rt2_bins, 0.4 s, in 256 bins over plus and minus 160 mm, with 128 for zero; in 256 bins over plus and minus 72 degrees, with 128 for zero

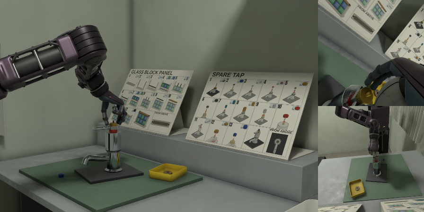R 556 -85 998, 1 0 -100, 98 -19 1, 32, tips 12 17 104, 21 61 105, 6 62 105, -8 35 49, -18 34 44. Camera -186 -1143 1202, 67 74 -11, 74 -67 1

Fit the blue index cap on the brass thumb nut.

0 126 129 140 128 129 132 164 129 131 128 128 127 128 127 127 128 128 127 132 129 127 132
